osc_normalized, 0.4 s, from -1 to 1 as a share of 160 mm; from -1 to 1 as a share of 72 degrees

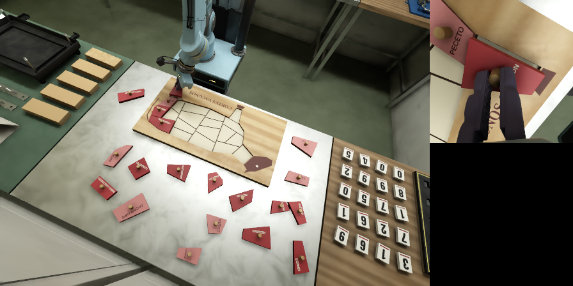R 420 56 59, 23 -28 -93, -78 -63 0, 10. Base. Camera 960 373 697, -48 -10 -87, -38 92 10

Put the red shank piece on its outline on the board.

[0.006, -0.009, -0.053, 0.000, 0.000, -0.007, 0.99, 0.000, 0.000, 0.000]
